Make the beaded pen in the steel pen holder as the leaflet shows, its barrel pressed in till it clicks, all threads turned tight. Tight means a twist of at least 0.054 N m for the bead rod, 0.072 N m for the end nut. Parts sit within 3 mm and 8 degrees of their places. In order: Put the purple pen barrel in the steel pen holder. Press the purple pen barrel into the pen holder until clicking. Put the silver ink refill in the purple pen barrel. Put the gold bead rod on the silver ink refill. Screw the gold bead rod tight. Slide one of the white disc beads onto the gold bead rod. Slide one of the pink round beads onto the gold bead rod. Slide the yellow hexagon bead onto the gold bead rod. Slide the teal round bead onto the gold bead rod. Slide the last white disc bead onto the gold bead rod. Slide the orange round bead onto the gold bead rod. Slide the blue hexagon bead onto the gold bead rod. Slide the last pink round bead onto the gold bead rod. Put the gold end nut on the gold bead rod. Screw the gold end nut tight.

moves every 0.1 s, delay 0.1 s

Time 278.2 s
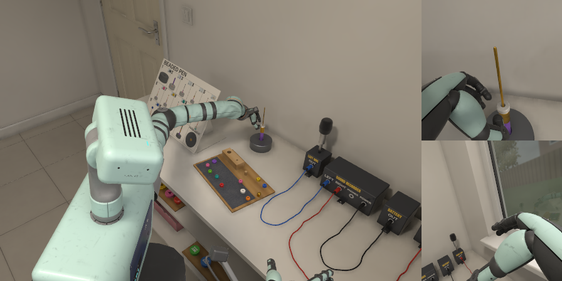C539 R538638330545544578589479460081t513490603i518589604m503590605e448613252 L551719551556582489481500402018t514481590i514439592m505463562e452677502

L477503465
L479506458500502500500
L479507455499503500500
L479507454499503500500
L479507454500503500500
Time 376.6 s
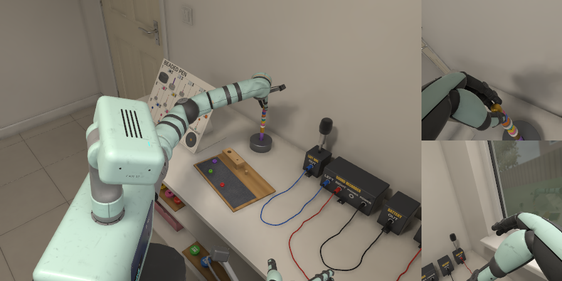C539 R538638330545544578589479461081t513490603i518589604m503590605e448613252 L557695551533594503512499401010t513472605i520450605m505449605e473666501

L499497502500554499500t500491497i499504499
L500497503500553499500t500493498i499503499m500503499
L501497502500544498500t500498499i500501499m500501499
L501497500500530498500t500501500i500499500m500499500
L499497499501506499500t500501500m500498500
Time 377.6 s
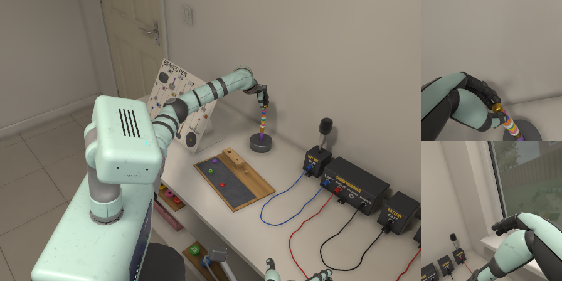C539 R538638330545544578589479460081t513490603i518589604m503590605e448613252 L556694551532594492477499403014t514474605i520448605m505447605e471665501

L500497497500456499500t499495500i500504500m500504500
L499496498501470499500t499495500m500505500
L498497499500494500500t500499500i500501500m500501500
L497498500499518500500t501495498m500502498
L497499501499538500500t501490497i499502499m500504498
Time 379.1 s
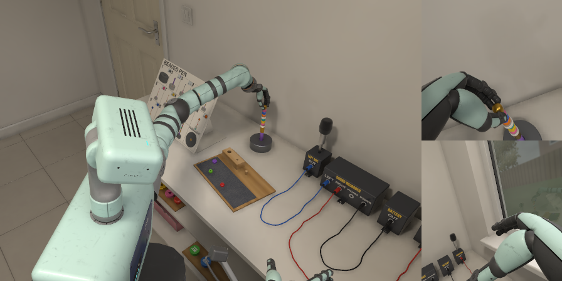C539 R538638330545544578589479460081t513490603i518589604m503590605e448613252 L556694551530594485458499409015t514474604i520447605m506447605e469665502

L500498496500446499500t499498500i500501500m500502500
L499497498500455499500t499497500i500504500m500504500
L499496499500470499500m500504500
L498497499500495500500t499502500i500504500m500499500
L497498500500518500500i500504500
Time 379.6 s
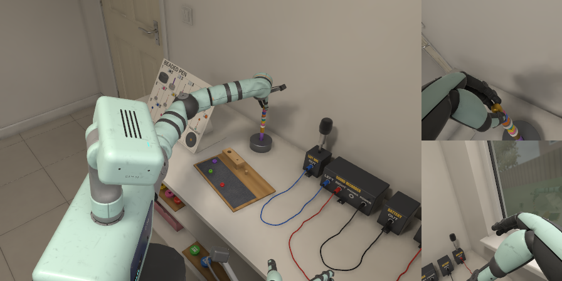C539 R539638330545544578589479460081t513490603i518589604m503590605e448613252 L557694551533594510531500405012t513473604i520450605m506449605e478661499

L497499500499537500500t500501500i500503500e472496508
L499498500499550500500t501495499i500500499m500503499
L499497502500555499500t501491498i499502498m500505498
L500497503500554499500t501489497i499504498m499506498
L501498502500544498500i499506499
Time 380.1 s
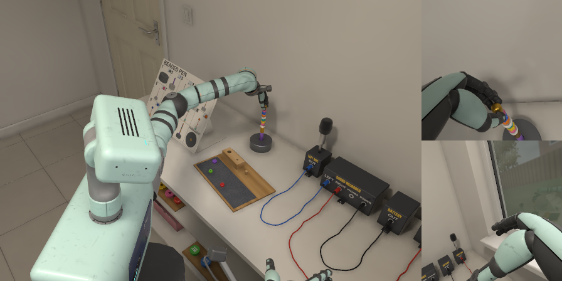C539 R538638330545544578589479460081t513490603i518589604m503590605e448613252 L556694551529594484454499411010t513472604i520450605m506449604e470666501

L501498500500532498500
L499497499501517499500m500503499
L498497499501506500500i499504498
L498498499t500493498i499503498
Lt500495499m500502500
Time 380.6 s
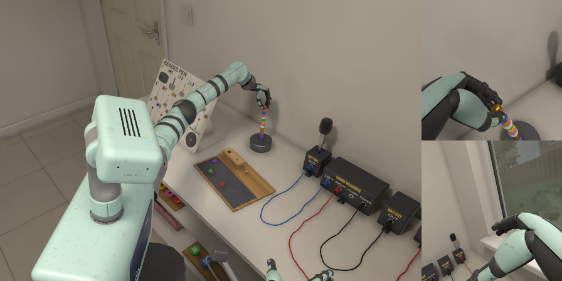C539 R538638330545544578589479460081t513490603i518589604m503590605e448613252 L557694552522594473422500437009t513472604i520451605m505450604e477668500

Lt500496499i499502499m500501500
Lt500498500i500501500m500501500
Lt500500499i500500501m500500499
Lt500501499i500499500m500499499
Lt500501500m500499500
Lm500499500
L499497499500498500500
L498497499500488500500
L497498499500476500500
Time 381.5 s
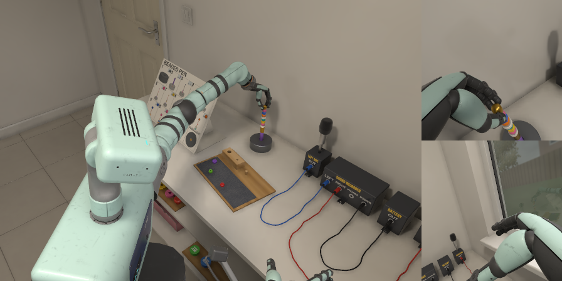C539 R538638330545544578589479460081t513490603i518589604m503590605e448613252 L557694552522594474425500434013t513474604i520449605m505448604e474668500

L497498497500462500500
L498498495500451500500
L499499494500446500500
L499498496500446499500t500498500i500502500m501501501
L499496498500455499500t500496500i500499500m501499501
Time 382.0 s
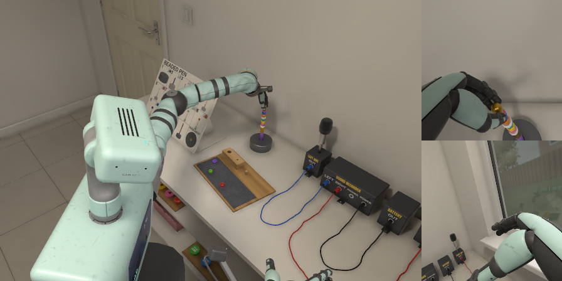C539 R538638330545544578589479460081t513490603i518589604m503590605e448613252 L557695551533594499497500400013t513474604i520449605m505448605e473658501

L500496498500470499500t500496500
L499497499500494500500t500498499i499501499m500502499
L497498500500518500500t501495498i499504499m499505498
L496499501499538500500t501491497i499506499m499506498e472490507
L498498500499550500500e472501506
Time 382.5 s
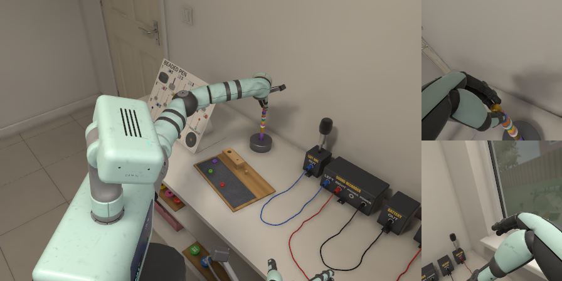C539 R539638330545544578589479460081t513490603i518589604m503590605e448613252 L557695551533594504512500401010t514472604i520450605m505449605e472657501

L499497502500555499500
L500497504500554499500t499494498i500503499m500503499
L500497503500544498500t500498499i500501499m500501499
L500498500500530498500t500501500i500499500m500499500
L499497499500506499500i500498500m500498500
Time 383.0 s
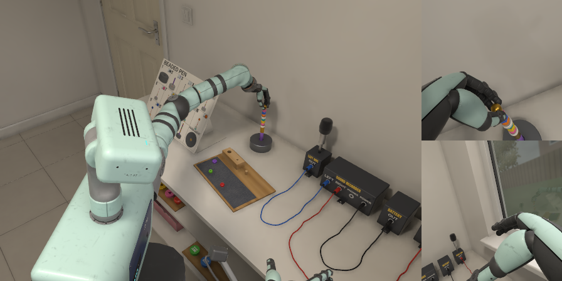C539 R539638330545544578589479460081t513490603i518589604m503590605e448613252 L557695552524594476430499429010t515473604i520450605m505449604e474666501

L498497498500482499500
L497497497500463500500
L498498495500451500500
L499499494500447500500
L499498496500448499500t498498500i500501500m500501500
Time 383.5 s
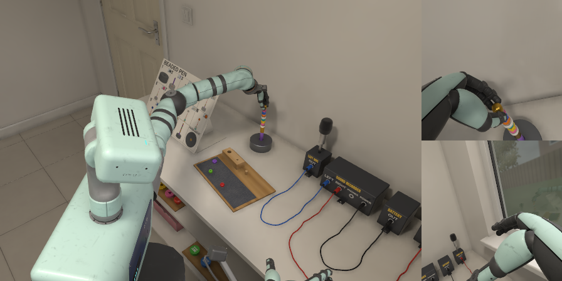C539 R538638330545544578589479460081t513490603i518589604m503590605e448613252 L557695551532594492476500403013t514473604i520448605m505448605e470655501

L499496499500456499500t498496500i500499500m500499500
L500497498500468499500
L499498498500492499500t500498499i500501500m501500500
L497498500500516500500t501494498i499503499m500503499
L496498502499535500500t501492497i499505499m500505499
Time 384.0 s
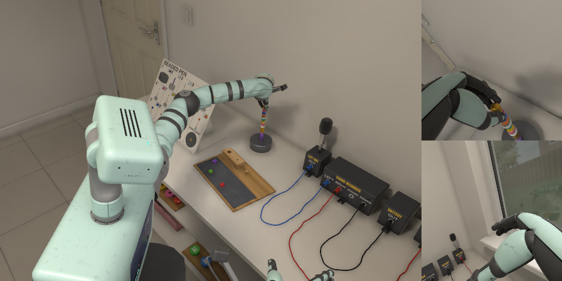C539 R539638330545544578589479460081t513490603i518589604m503590605e448613252 L557695551533594509525500403012t512472604i520448605m505447605e475656500

L498498501499547500500t501490497e473491505
L500497501500553499500
L500496504500554499500t500492498
L500497504500546498500t500497499i500502499m500502499
L501498501500534498500t500501500i500500499m500499500
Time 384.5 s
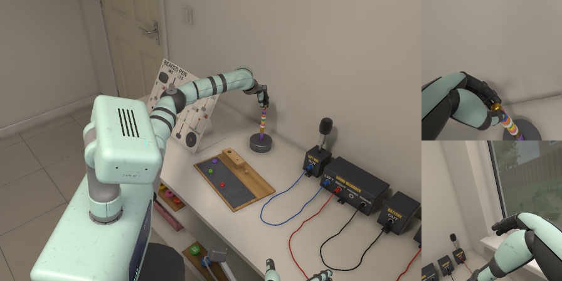C539 R538638330545544578589479460081t513490603i518589604m503590605e448613252 L557694552526594480441499419010t514471604i520449605m505449605e470663501

L499497498500511499500t500501500i500498500m500498500
L498497498500487500500
L496496498500466500500
L497498495500452499500
L499500493500447499500m500501500
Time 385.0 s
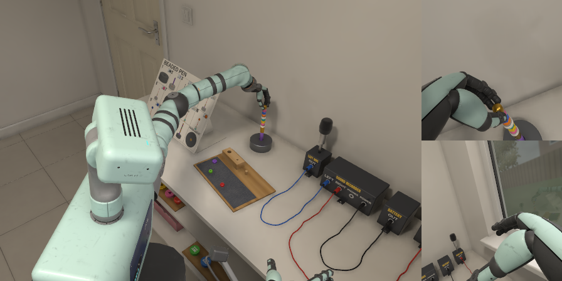C539 R538638330545544578589479460081t513490603i518589604m503590605e448613252 L556694552529594484454499411014t514474605i520448605m505447605e467655502

L499499496499447499500t499498500m500500501e523497495
L499496499500454499500t499495500i500499500m500499500e529524497
L501497498500465500500m500499500e531526493
L500497498500487500500t500498499m500501500
L498498499500511500500t501494498i500502500m500504499
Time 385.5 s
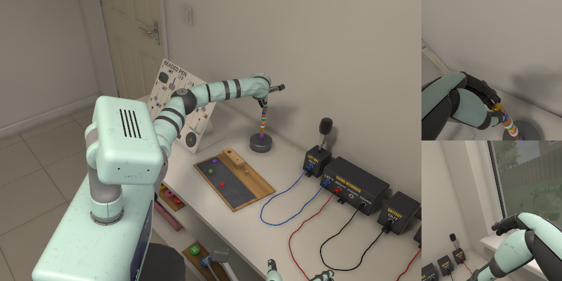C539 R539638330545544578589479460081t513490603i518589604m503590605e448613252 L557694551533594510531500405013t512472605i520446605m505446605e478658499

L496499501499531500500t502490496i499505499m500505498
L498499501499545500500t502489496m500505498
L500497501500553499500t500490497
L500496504500554499500t499492497
L500497505500548499500t500496499i500502499m500502499
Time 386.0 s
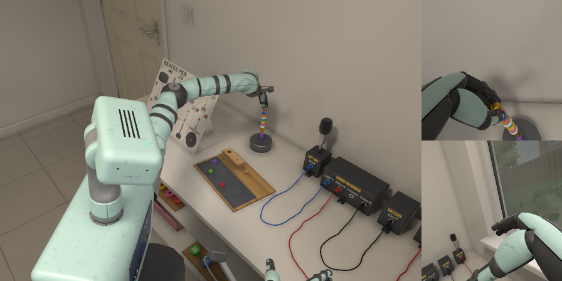C539 R538638330545544578589479460081t513490603i518589604m503590605e448613252 L556695551530594486460499408009t514470604i519448605m505449604e468657502

L501497501500537498500t501500500i501500500m500500499
L500497498499516498500t500500499i500499500m500498500
L499497498499491499500t500499499i500498500
L497497498500469500500i499500500
L497497496500454500500i500501500m500501500
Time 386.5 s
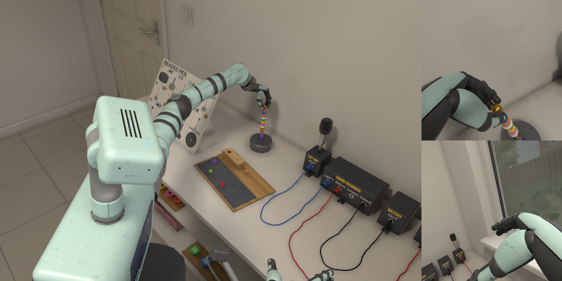C539 R539638330545544578589479460081t513490603i518589604m503590605e448613252 L557694552526594478437500422014t514474604i520447605m505448604e468659502

L498499494499448500500m500501500e506465495
L498500496499447500500t500497500e520499496
L499497498501452499500t499500500i500499500m500499501e528525498
L501497498501462500500t499496499i500501500m500501500
L500497498500482500500t500492497i499503499m500503499
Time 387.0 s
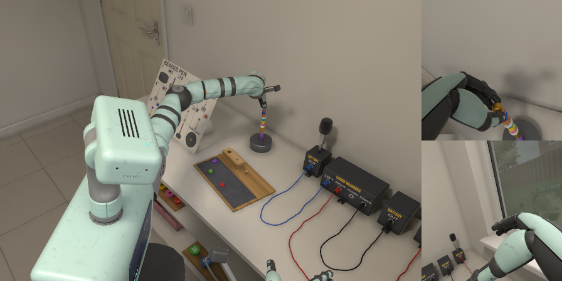C539 R539638330545544578589479460081t513490603i518589604m503590605e448613252 L557694551534594507522500402013t513473604i520447605m505448605e477658500

L499498498500507500500t501490497i499504499
L496499501499528500500t501493498
L497499501499544500500t501492498m500504499e470487505
L499498501500553500500i500504499
L500497503500556499500
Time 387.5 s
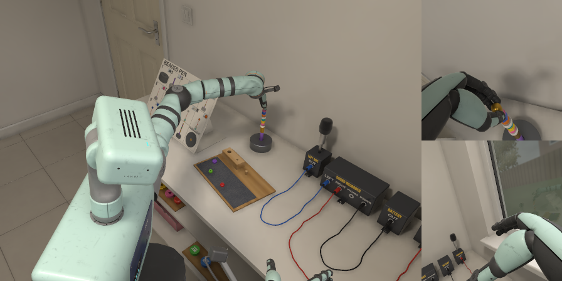C539 R538638330545544578589479460081t513490603i518589604m503590605e448613252 L557695551533594494483499401010t513471604i519448605m505449604e468655501

L500497504500550499500
L501498502500538498500t499492498m500504499
L501498499500524499500t499491497
L500498498500511499500
hold
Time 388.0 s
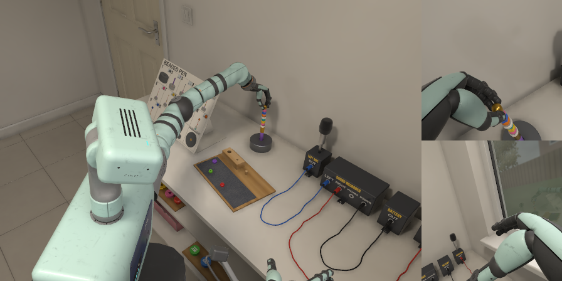C539 R539638330545544578589479460081t513490603i518589604m503590605e448613252 L557694552522594474423500436009t513472604i520450605m506450605e476666500

L498498499
hold
Lt499494498i500501500m500501499
Lt500497499m500501500
Lt500499500i500501500m500501500
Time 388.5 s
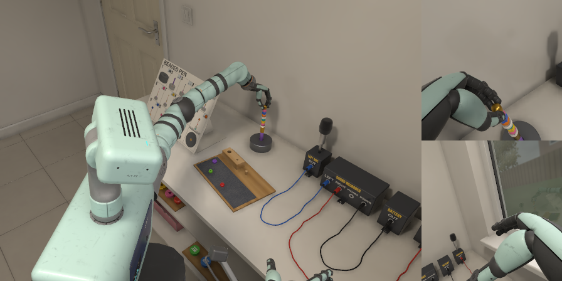C539 R538638330545544578589479460081t513490603i518589604m503590605e448613252 L557694551522594474423500437010t513472604i520449605m506449605e475666500

L498498499500493500500t500501500i500499500m500499500
L498498499500482501500
L497498498500469501500m500499500
L498498496500456500500
L499499494500448499500
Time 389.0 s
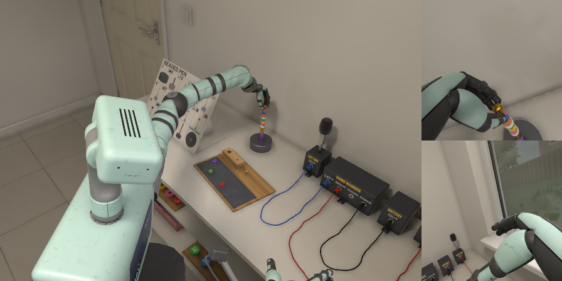C539 R538638330545544578589479460081t513490603i518589604m503590605e448613252 L557695551530594485458499409013t513474604i520448605m506448605e468657502

L498499495500445499500e519487495
L498497498500450499500t500496500i500504500e529516496
L501496498500461499500i500499500
L500497498500482500500t500499500i500499500
L498498499500507500500t501496498i499501499m500502499
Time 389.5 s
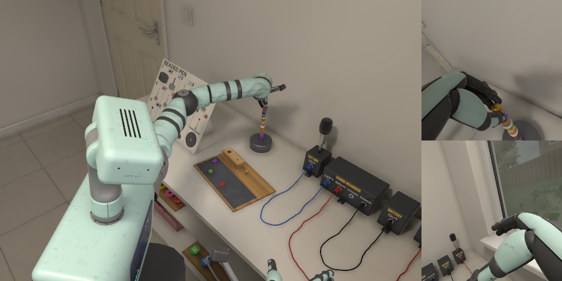C539 R539638330545545578589479460081t513490603i518589604m503590605e448613252 L557695551533594511531500405012t512473605i520448605m506448605e478658499

L497498501499528500500t501492497i499504499m499504498
L498498500499543500500t501491497
L500497501500551500500t500491497i500503499m500504499e478503505
L500496503500554499500i500504499
L499497504500550498500t500496499i500502499m500502499
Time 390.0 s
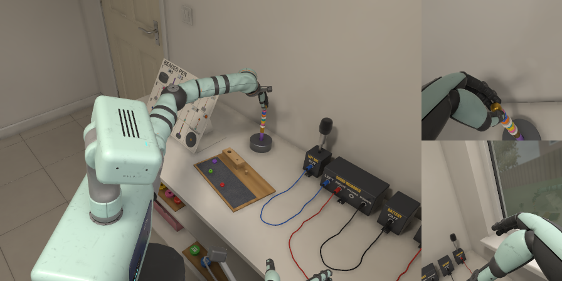C539 R538638330545544578589479460081t513490603i518589604m503590605e448613252 L557695551529594484455499411009t513471604i520449605m505449605e468658502

L500497502500539498500t501500500i499500500m500500499
L500497499500521499500t500501500i499499500
L499498498500496500500i500499500m500499500
L497497498500473500500
L497497496500457500500t500498499
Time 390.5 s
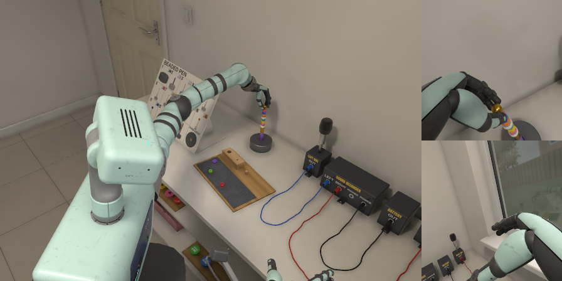C539 R539638330545544578589479460081t513490603i518589604m503590605e448613252 L557694552527594479441499419013t513474604i520448605m505449604e469662502

L498499494500449500500
L498499495500447500500t500498499e518483495
L499498498500450499500t499500500i500499500m500499501e527514496
L501497498500460499500t500496499i500502499m500501500
L500497497500477500500t501492498i499504499m500503499
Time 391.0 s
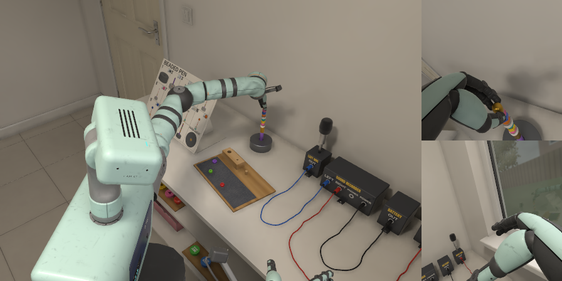C539 R539638330545544578589479460081t513490603i518589604m503590605e448613252 L557695551533594508525500403013t512473604i520448605m505448605e477657500

L498498499500502500500t501491498
L497498501500524500500t501494499i499502500m500502499
L497498501499540500500t501493498m500502499
L500498500499550500500i500503499e477498505
L501497502500554499500t500492498i500504499m500502500
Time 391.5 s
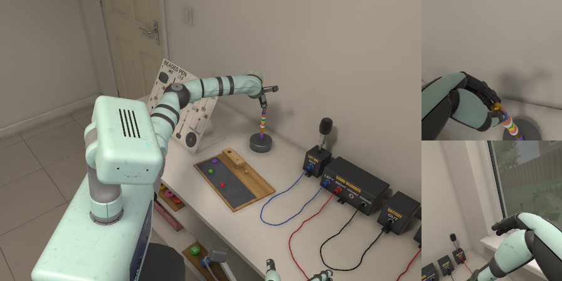C539 R538638330545544578589479460081t513490603i518589604m503590605e448613252 L557695551532594492478499402010t514471603i519448605m505449604e469653501

L500497505500552499500t500495499i500503499m500502500
L500498503500542499500t500499500i500501500m500501500
L501498499500526498500t500500499i499499500m500499500
L499498498500501499500t500499499
L497497498500477500500i500499500
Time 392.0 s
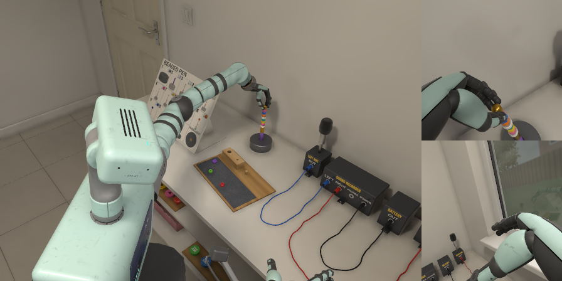C539 R539638330545544578589479460081t513490603i518589604m503590605e448613252 L557695552524594475429500430012t514473604i519448605m505449604e472664501

L496497497500459500500t500498500
L498498494500450500500m500501500
L499500494500447500500t500497500e514477494
L499498497500448500500t499500500i500499500m500499501e526515496
L500496498500458499500t500497499i500501500m500501500
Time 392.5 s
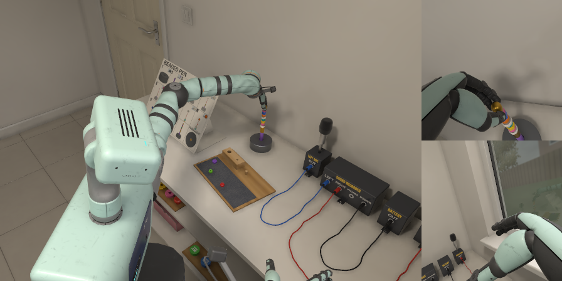C539 R538638330545544578589479460081t513490603i518589604m503590605e448613252 L556695551534594503509499400012t513472604i520447605m505448605e473654500

L501497498500473500500t500493498i500504499m500503499
L499498499500497500500t501491497m500504498
L497498500500520500500t502490497i499504499
L497499501499539500500e472484505
L499499500499551500500e474500506
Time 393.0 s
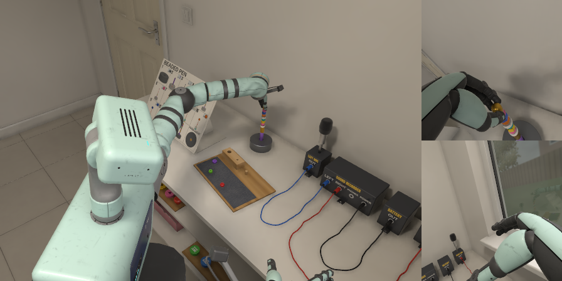C539 R538638330545544578589479460081t513490603i518589604m503590605e448613252 L557695551533594500501499400009t514471604i520448605m505449604e472654501

L500497502500555499500t500492498
L500497504500552499500t500495499i500503499
L501497503500542499500t500499500i500501500m500501500
L501498500500528499500t500500499i500499500m500499500
L499498498500504499500i500499500m500499500
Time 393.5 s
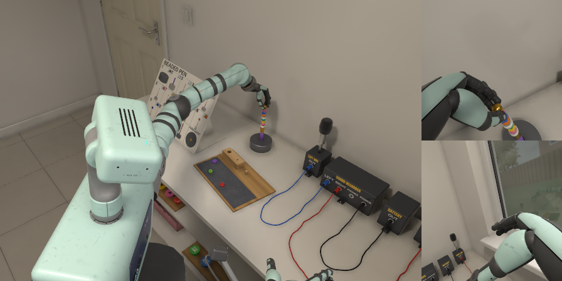C539 R539638330545544578589479460081t513490603i518589604m503590605e448613252 L557695552523594475427499432011t515473604i520449605m505450604e474665501

L497497498500480500500
L496497497500461500500t500498500
L498499495500450500500
L499500494500446500500t500497500e514474495
L498498497500447500500t499502500i500502500m500498501e527503495
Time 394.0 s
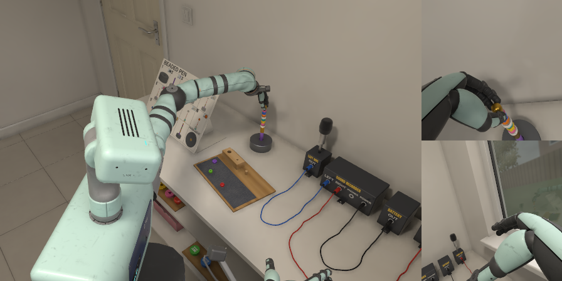C539 R538638330545544578589479460081t513490603i518589604m503590605e448613252 L557695551533594495489499401012t514472604i520447605m505448604e470653501

L500496498501456499500t499501500i500499500
L501496497501472499500t500496499i500501500m500501500
L498498498500497500500t500491498i500503499m500503499
L497498500499520500500t500490497i500504499m500504498
L497498501499537500500e473483504
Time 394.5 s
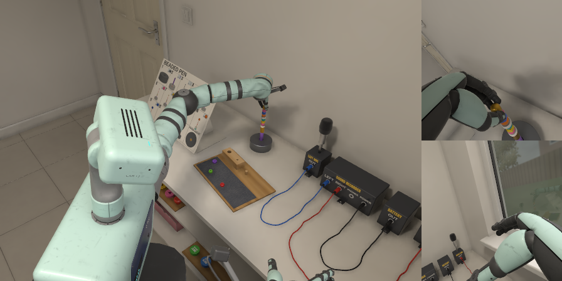C539 R539638330545544578589479460081t513490603i518589604m503590605e448613252 L557695551534594506518500402010t514471604i520449605m505448604e475655500

L498498501499549500500m500504499
L499497502500554500500
L499496504501553499500t499493498
L500497503500544498500i499503499m500505498
L501498501500532498500
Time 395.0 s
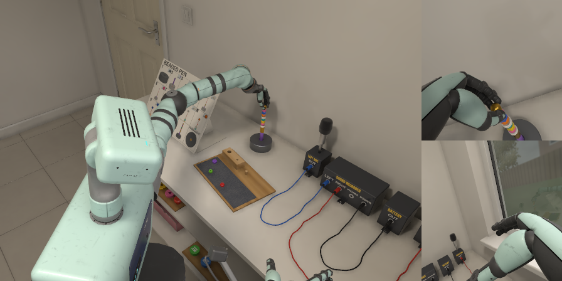C539 R538638330545544578589479460081t513490603i518589604m503590605e448613252 L557695552525594477434499425009t514471604i520450605m505449605e471663501

L500498499500518499500
hold
hold
Lt498493498i500501500m500502500
Lt498496499i500499500m500501500
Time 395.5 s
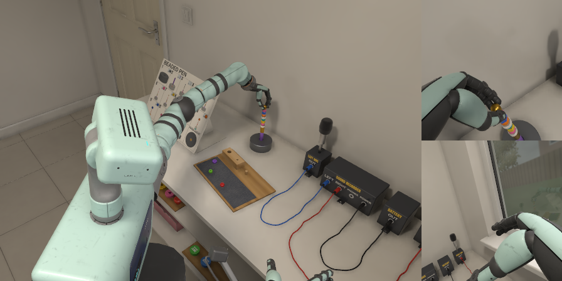C539 R538638330545544578589479460081t513490603i518589604m503590605e448613252 L557695551521594474423500436009t514471604i520450605m506449604e475665500

Lt500499500i500501500m500501500
L499498499500498500500t500501500i500500499m500500499
L498498499500489500500i500499500
L497497499500476500500i500499500
L497497497500462500500
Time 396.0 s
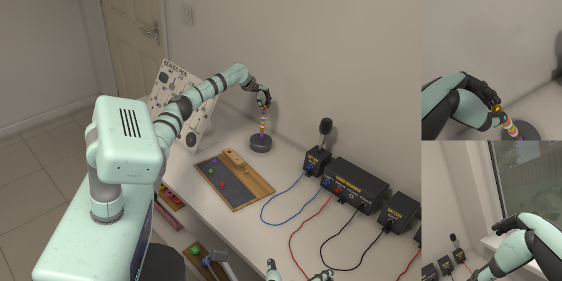C539 R538638330545544578589479460081t513490603i518589604m503590605e448613252 L557695552526594478436499423013t514474604i520449604m506449604e470662502

L498498494500452500500
L499499494500447500500e511473494
L498498497500447499500t499500500i500498501m500498501e525506496
L499497498500456499500t499496499i499500500m500500501
L501497498500469499500t499492498i499502499m500502500
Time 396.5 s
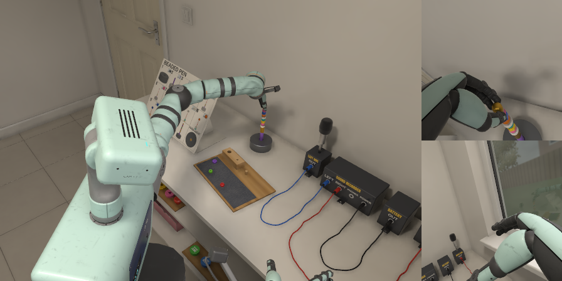C539 R539638330545544578589479460081t513490603i518589604m503590605e448613253 L556695551533594507520500402013t513473604i520447605m506447605e476656500

L499497499500492500500t500490497i500504499m499504499
L498498499500515500500
L497498501499534500500i500504499
L498498501499547500500t502491498m500503499e474488505
L500497501500554499500
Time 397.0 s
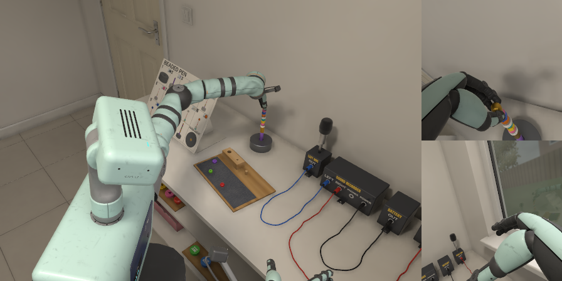C539 R538638330545544578589479460081t513490603i518589604m503590605e448613252 L557695551533594495487499401009t513470604i520449605m505449604e470652501

L499497504500554499500t500493498i499503499
L500497504500546499500t500498499i500502500m500501500
L501498501500534498500t500501500i500500499m500499500
L500498499500511499500i500499500
L498497498500486500500
